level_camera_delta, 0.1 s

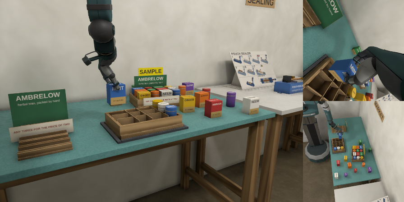R -144 153 838, 36 92 19, -47 0 88, 42, tips 15 18 124, 21 74 125, 4 75 125. Base. Camera 322, 0 25 97, 100 0 0

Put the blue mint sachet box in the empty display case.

R501500501500500500485t500507499i500495499m500497500 B487500499
